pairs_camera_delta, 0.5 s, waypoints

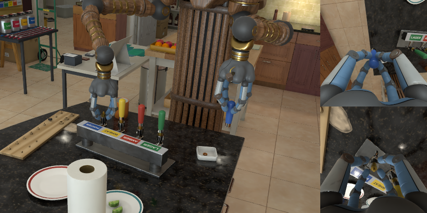R -262 35 1673, -8 91 40, 83 29 -48, 41, tips 0 -31 179, 30 0 179, 0 30 178, -31 0 179. L 255 2 1305, -8 91 40, -94 7 -34, 22, tips 0 21 178, 20 1 179, 0 -21 178, -22 0 178. Base. Camera 860, 8 -91 -40

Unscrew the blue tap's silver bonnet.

R: position x=-1 y=+7 z=+3 rotation rx=-0.1 ry=+0.0 rz=+0.0 grip=-3 thumb thumb_x=+0 thumb_y=+2 thumb_z=+0 index index_x=-3 index_y=+0 index_z=+0 middle middle_x=+0 middle_y=-3 middle_z=+0 ring ring_x=+4 ring_y=+0 ring_z=+0 | L: position x=+0 y=+0 z=+0 grip=-15 thumb thumb_x=-1 thumb_y=-11 thumb_z=-6 index index_x=-16 index_y=+1 index_z=-8 middle middle_x=+0 middle_y=+15 middle_z=-8 ring ring_x=+18 ring_y=-1 ring_z=-10 | base forward=+0 left=+0 turn_left=+0.0
